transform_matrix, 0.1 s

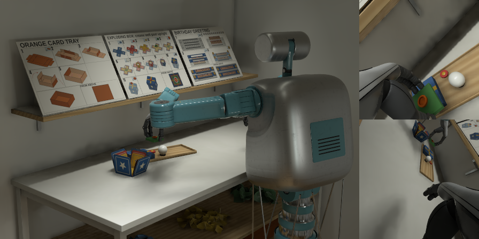R 416 -165 124, 14 -12 -98, 43 90 -5, 96, tips 15 -27 114, 21 121 115, 4 121 115. L 517 364 115, 2 0 -100, -98 -18 -2, 52, tips 15 -11 124, 24 -78 126, 6 -79 125. Base. Camera -1413 1514 740, 81 -54 -24, -55 -83 1
right matrix: -0.893 0.429 0.135 0.416 0.414 0.902 -0.121 -0.165 -0.174 -0.052 -0.983 0.124; gripper: 0.096; thumb: 0.015 -0.027 0.114; index: 0.021 0.121 0.115; middle: 0.004 0.121 0.115
left matrix: 0.184 -0.983 0.019 0.517 -0.983 -0.184 0.002 0.364 0.002 -0.019 -1.000 0.115; gripper: 0.052; thumb: 0.015 -0.011 0.124; index: 0.024 -0.078 0.126; middle: 0.006 -0.079 0.125
base: 0.000 0.000 0.000

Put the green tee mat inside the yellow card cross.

right matrix: -0.893 0.429 0.136 0.416 0.414 0.902 -0.122 -0.165 -0.175 -0.053 -0.983 0.124; thumb: 0.014 -0.028 0.114; middle: 0.004 0.122 0.116
left matrix: 0.243 -0.970 0.019 0.495 -0.970 -0.243 0.003 0.414 0.002 -0.019 -1.000 0.115; gripper: 0.037; thumb: 0.016 -0.020 0.124; index: 0.024 -0.072 0.125; middle: 0.006 -0.076 0.125
